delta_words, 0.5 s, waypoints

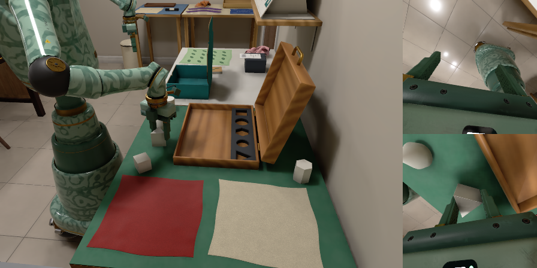R -147 534 789, -1 100 0, 88 0 -48, 43. L -365 436 1485, 0 100 -1, 26 -1 -97, 110. Base. Camera 1360, -1 56 83, 100 1 0

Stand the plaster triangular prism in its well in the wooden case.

R right 20 up 90 away 10 cw 14 close 6 L right 1 away 1 tipaway 0
